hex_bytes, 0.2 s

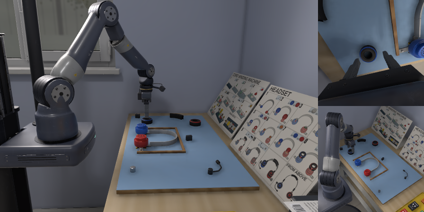R -62 340 1154, 1 100 -1, 5 -1 -100, 71. Base. Camera 409, 0 25 97, 100 -1 0

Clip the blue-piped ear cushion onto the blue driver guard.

80F7BA82E7FB7E17FF5BD800800800
